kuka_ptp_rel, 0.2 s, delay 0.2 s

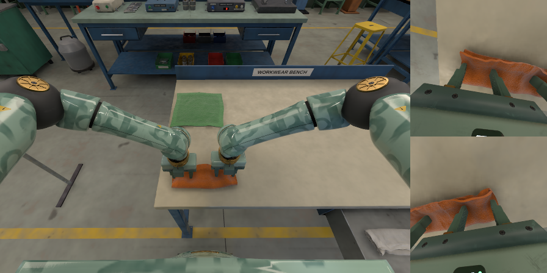R joints 89 16 -125 95 98 -63 100, 404 -75 841, -1 1 -100, 1 -100 -1, 52. L joints 90 17 -126 97 95 -64 104, 397 85 841, 0 1 -100, 0 -100 -1, 53. Torso joints 388. Base. Head 0 52. Camera 124 0 1418, 62 0 -78, 0 -100 0

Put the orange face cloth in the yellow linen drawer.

R: PTP_REL {A1 -0.11, A2 0.14, A3 0.05, A4 0.05, A5 -0.33, A6 0.26, A7 -0.07}
R: GRIP(49.1)
L: PTP_REL {A1 -0.06, A2 -0.02, A3 0.15, A4 -0.37, A5 0.79, A6 -0.12, A7 -0.70}
L: GRIP(47.2)
